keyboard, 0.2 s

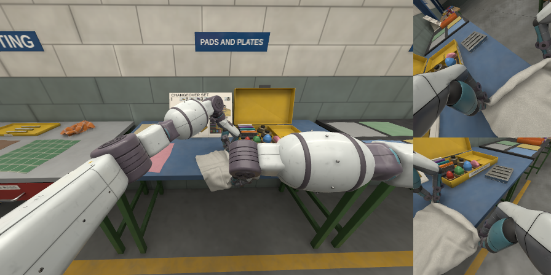R 119 441 425, -36 88 31, 90 23 37, 0, tips 18 53 153, 30 63 155, 5 62 153. L 114 422 646, -13 99 0, -99 -13 0, 0, tips 18 -53 153, 33 -59 154, 7 -63 155. Base. Camera 1301, 0 48 88, 100 0 0

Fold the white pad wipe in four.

R> a12 f1 i1 l1 L> a9 f1 l2
